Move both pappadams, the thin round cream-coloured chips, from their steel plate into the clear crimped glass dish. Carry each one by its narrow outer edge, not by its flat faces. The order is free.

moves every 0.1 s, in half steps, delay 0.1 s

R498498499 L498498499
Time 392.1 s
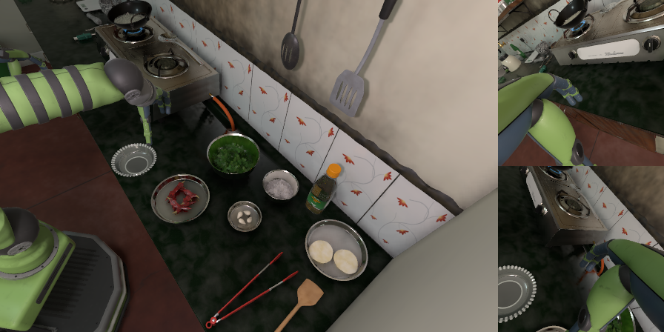C552 R442637390500600500512500599118t515472641i523610644m506610644e374574300 L327646438500600500488500401118t515527641i523390644m506390644e241575363

R498494499 L498494499
R498482499e500484500 L498482499e500484500
R497464497e498466499 L497464497e500466500
R497446497e498452499 L497448497e498452499
R497440497e498450499 L497440497e498450499
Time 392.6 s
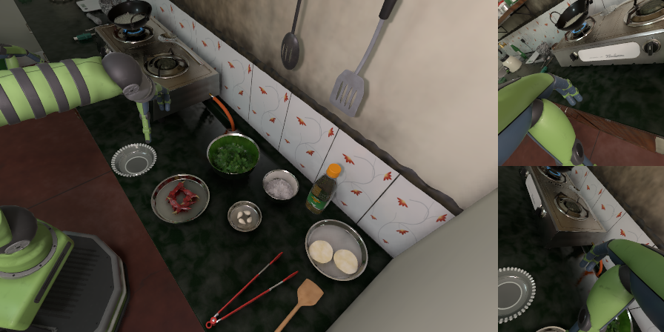C552 R442632390500600500512500599118t515472641i523610644m506610644e374572300 L327642438500600500488500401118t515527641i523390644m506390644e241573363

R498440499e500452500 L498442499e500450500
R498444499e500452500 L498444499e500452500
R498450499e500452500 L498452499e500452500
R498452499e500452500 L498452499e500452500
R499452497e500452500 L499452497e500452500
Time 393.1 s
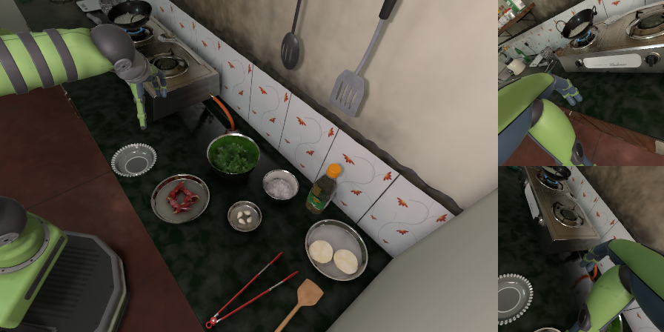C552 R442619390500600500512500599118t515472641i523610644m506610644e374558300 L327628438500600500488500401118t515527641i523390644m506390644e241559363

R499452497e500452500 L499452497e500452500
R497460497e500452500 L497462497e500452500
R496476499e501466498 L496478499e500466500
hold
hold
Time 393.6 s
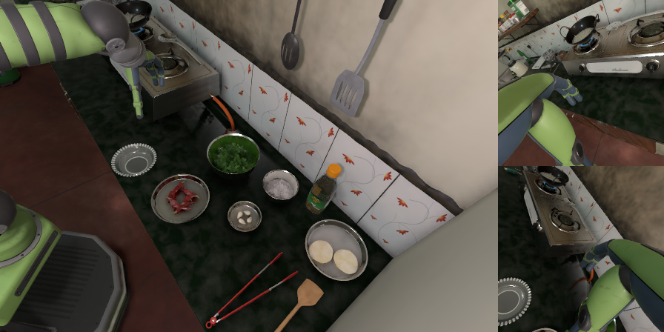C552 R442612390500600500512500599118t515472641i523610644m506610644e374550300 L327621438500600500488500401118t515527641i523390644m506390644e241550363

hold
hold
hold
R517504487500508500500t500502501i500498500m500498500
R538512474500516500500t500507502i500493500m500493500
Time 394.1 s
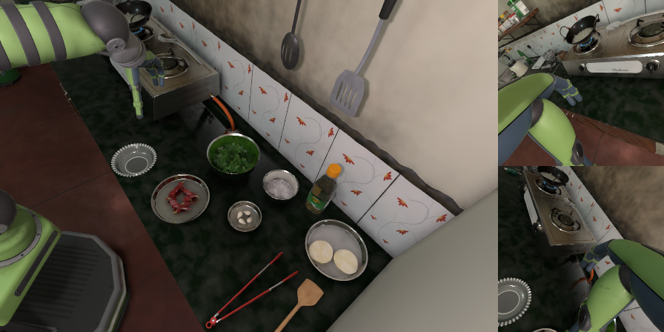C552 R442612390500600500512500599118t515472641i523610644m506610644e374549299 L327621438500600500488500401118t515527641i523390644m506390644e241550363

R562522457500526500500t500511502i500488500m500488500
R578526448501532498500t500510502i500488500m500488500
R589530441501538498500t500505500i500495500m500495500
R596532439501540498500t500503502i500496500m500496500
R596534437500540500500m500497500
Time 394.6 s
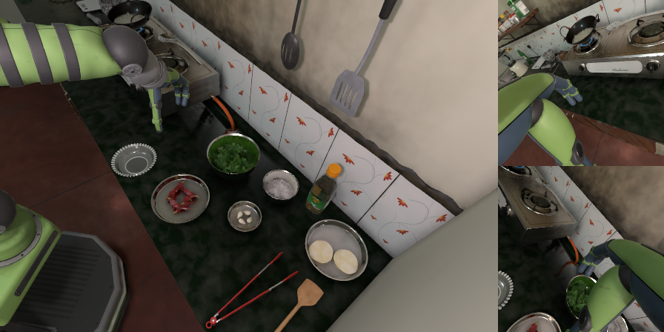C552 R461618378500600500538500593098t515484644i523597644m506597644e376549302 L327621438500600500488500401118t515527641i523390644m506390644e241550363

R597536435500540500500t500504502i500498500m500499500
R597534435500540500500t500510501i500493500m500496500
R599534436501540498500t499500500i500499500m500499500
R596534437499540497500t500499499
R596534437499542497500t500498498i500503500
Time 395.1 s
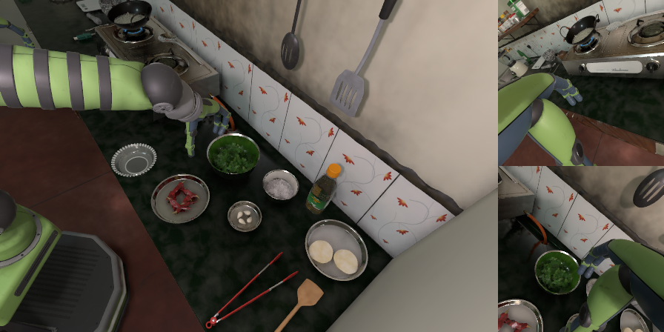C552 R482626365499600501563500578089t515489646i523592644m506593644e383550307 L327621438500600500488500401118t515527641i523390644m506390644e241550363

R596536437499542497500t501502498
R596536437501540498500t500501498i500501500
R595538436501536498500
R594540438501534498500
R593542436499530496500
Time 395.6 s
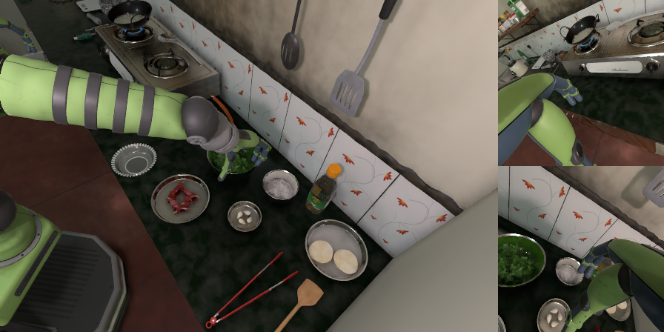C552 R505635351499600501584500554092t515488643i523594644m506594644e395554315 L327621438500600500488500401118t515527641i523390644m506390644e241550363

R592544437499526496500
R591546435500524494500
R590548437502524494500
R590546437502524494500
R589546439502524494500e577556510
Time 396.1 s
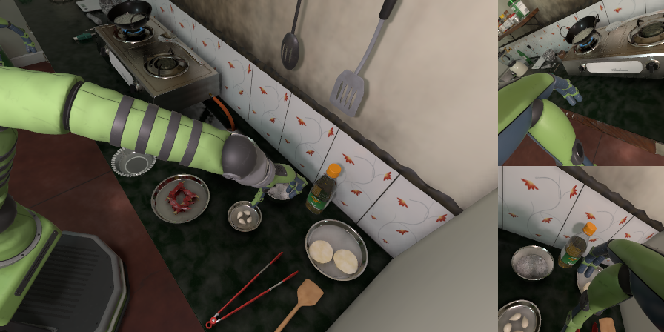C552 R527647336502600501593498536092t515488643i523594644m506594644e411562322 L327621438500600500488500401118t515527641i523390644m506390644e241550363

R582542443501522496500
R569536451501518496500
R550526462501514496500
R534518473499510496500
R518508485
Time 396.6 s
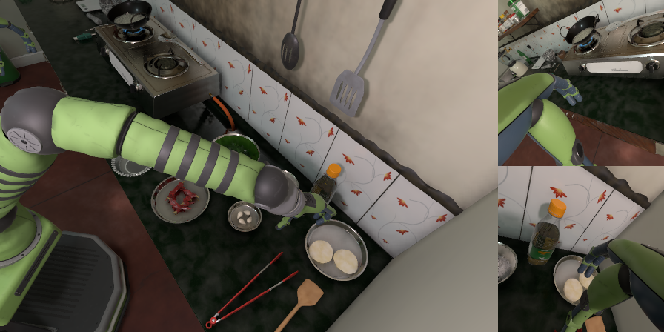C552 R544656325504600502598495521092t515488643i523594644m506594644e426574324 L327621438500600500488500401118t515527641i523390644m506390644e241550363

hold
hold
R498496499
hold
R502498501
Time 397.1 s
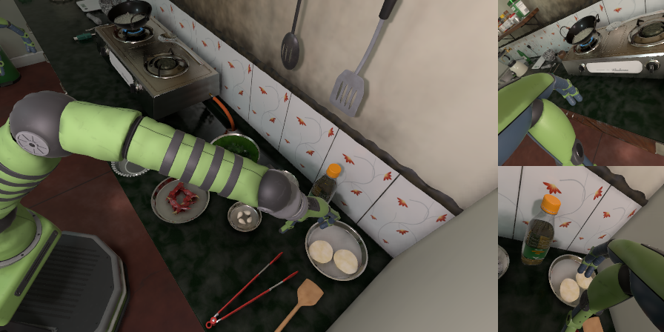C552 R546657324505600501598495520092t515488643i523594644m506594644e428576325 L327621438500600500488500401118t515527641i523390644m506390644e241550363

R517506506501502496500
R538518512501504490500
R563532519503508484500
R580542524502510480500
R592552528504512476500
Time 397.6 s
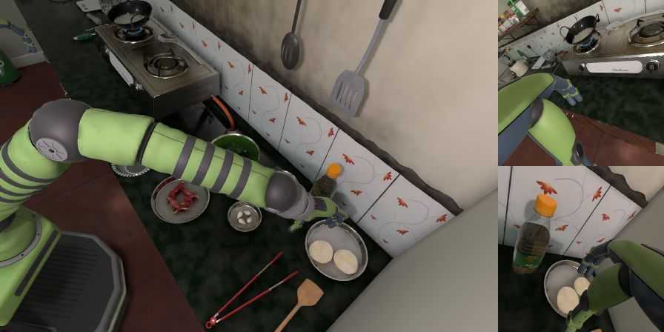C552 R555661327512599502598488516092t515488643i523594644m506594644e432581326 L327621438500600500488500401118t515527641i523390644m506390644e241550363

R594558529504512474500
R582564520504512474500
R562564510502510475500
R540554500502508482500
R524540497501506485500
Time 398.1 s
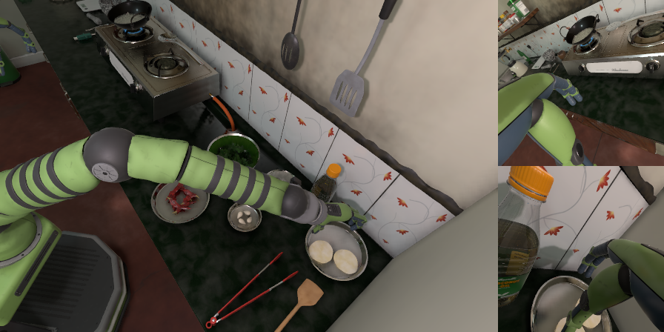C552 R575675332530595502595470507092t515488643i523594644m506594644e443598328 L327621438500600500488500401118t515527641i523390644m506390644e241550363

R511520497
hold
hold
hold
hold
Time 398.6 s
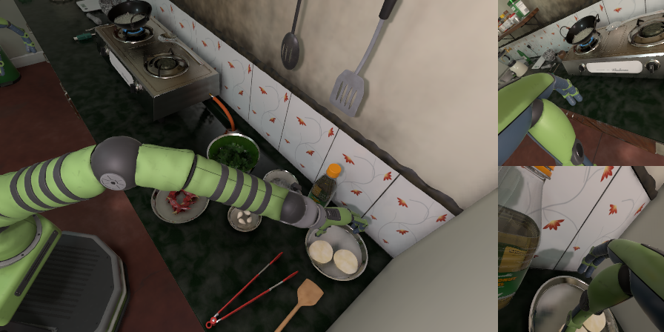C552 R578679332534594502594466505092t515488643i523594644m506594644e446602327 L327621438500600500488500401118t515527641i523390644m506390644e241550363

hold
R497496497
R497494497
hold
hold
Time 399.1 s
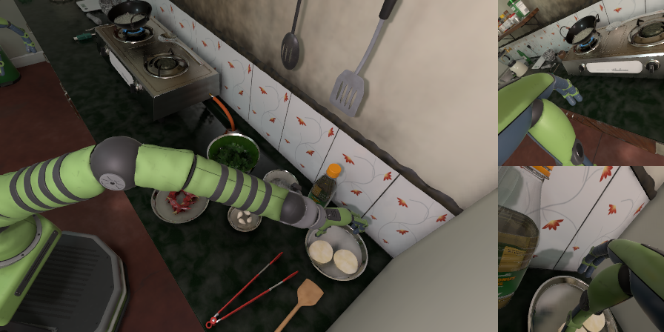C552 R578679331534594502594466505092t515488643i523594644m506594644e445602327 L327621438500600500488500401118t515527641i523390644m506390644e241550363

hold
hold
R497502501
R499506502
R499508502
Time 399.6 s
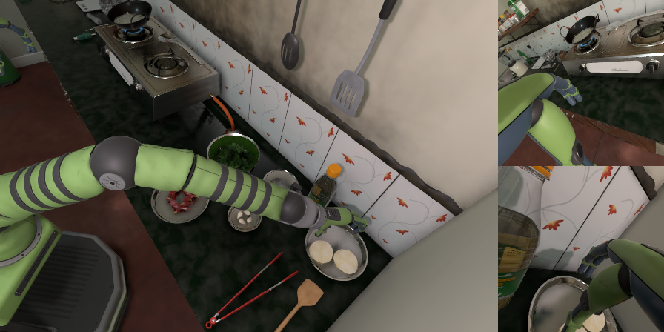C552 R578679332534594502594466505092t515488643i523594644m506594644e446602327 L327621438500600500488500401118t515527641i523390644m506390644e241550363

R499508502
R500508500
R500510500
R500510500
R499510502
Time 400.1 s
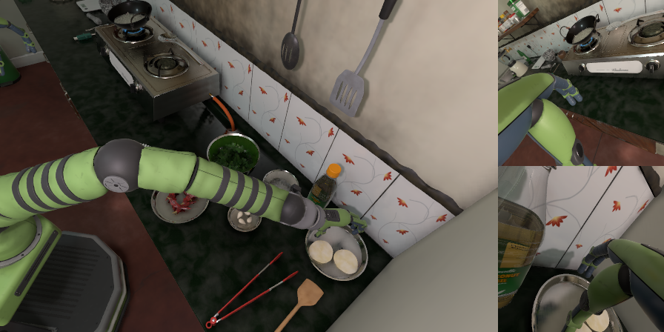C552 R578682332534594502594466505092t515488643i523594644m506594644e446604327 L327621438500600500488500401118t515527641i523390644m506390644e241550363

R499508502
R500508500
R498508499
R498510499
R498510499
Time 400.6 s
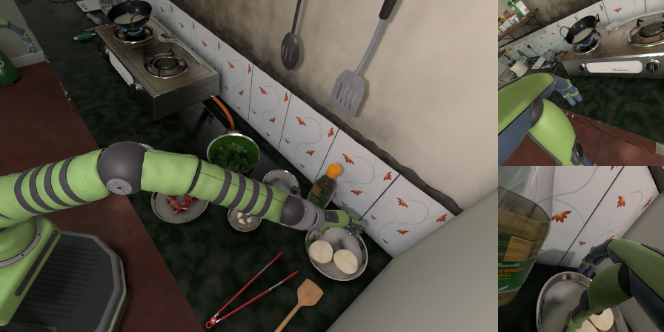C552 R578685333534594502594466505092t515488643i523594644m506594644e447605327 L327621438500600500488500401118t515527641i523390644m506390644e241550363

R500510500
R499508497
R498508499
R499510497
R498496499
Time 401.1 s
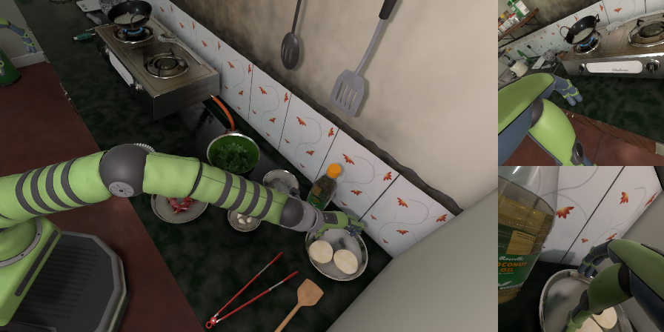C552 R579687333534594502594466505092t515488643i523594644m506594644e448607326 L327621438500600500488500401118t515527641i523390644m506390644e241550363

hold
R498496499
hold
hold
hold
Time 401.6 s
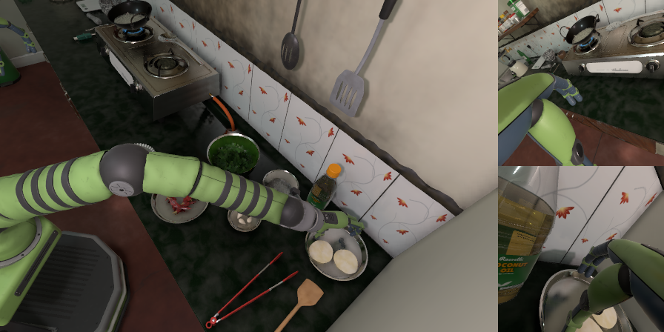C552 R579687333534594502594466505091t515488643i523594644m506594644e448607327 L327621438500600500488500401118t515527641i523390644m506390644e241550363

R492496493
R485494489
R475492486t501499500
R470490490
R463492496
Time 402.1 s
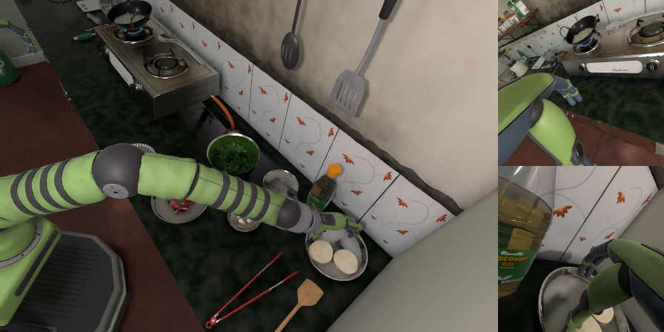C552 R575686331534594502594466505092t516487643i523594644m506594644e446602323 L327621438500600500488500401118t515527641i523390644m506390644e241550363

R458492505t499500500
R456496513
R454496512
R455496515
R455498515
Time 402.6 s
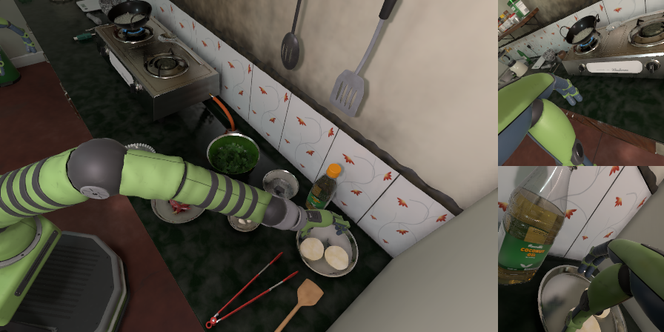C552 R567685333534594502594466505092t515488643i523594644m506594644e442595318 L327621438500600500488500401118t515527641i523390644m506390644e241550363

R458498514
R461498510t501500500
R467498510
R472498510
R479498506
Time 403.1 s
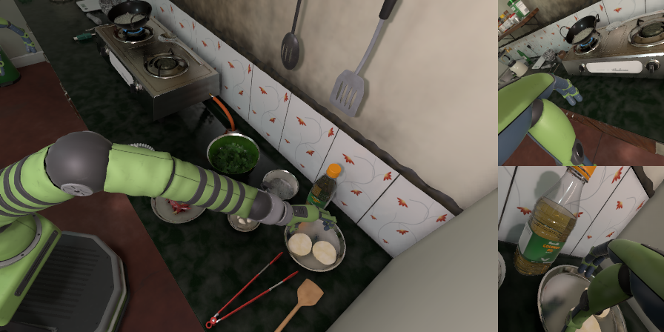C552 R558685337534594502594466505091t515488643i523594644m506594644e438588316 L327621438500600500488500401118t515527641i523390644m506390644e241550363

R484498505
R489498501t500499499
R494496500
hold
hold
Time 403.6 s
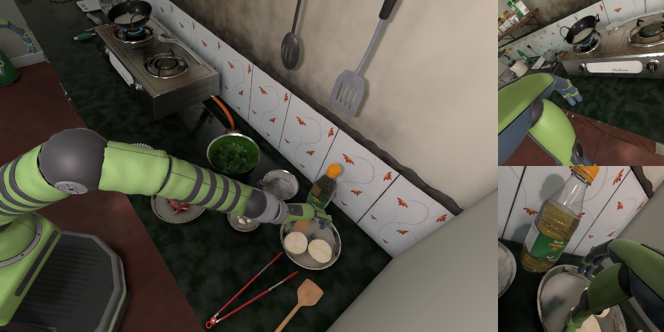C552 R556686337534594502594466505092t515487642i523594644m506594644e437587316 L327621438500600500488500401118t515527641i523390644m506390644e241550363

hold
R506476494501500498500t500506501i500495500m500495500
R514458488500498500500
R522452478500492506500i500495500
R526464471498484514500t500506502i500496500m500498500
